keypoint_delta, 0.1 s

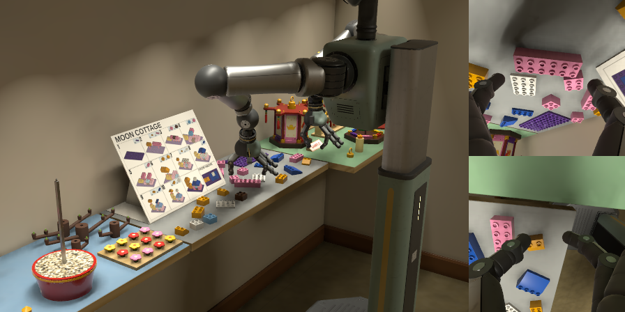R 332 751 2378, 5 100 -2, 91 -5 -40, 37, tips 0 -29 145, 23 102 130, 0 27 146, -23 102 130. L 51 762 2091, 2 94 34, -100 1 2, 101, tips 0 60 145, 23 -101 131, 0 -59 147, -23 -101 131. Base. Camera 1603, 0 32 95, 100 0 0

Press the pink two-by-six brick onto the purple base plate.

R500500500505499497496500501t500500500i500501499m500500500r500502499 L497506506499500505507499495t500500500i500498498m500500500r500498498 B500500500
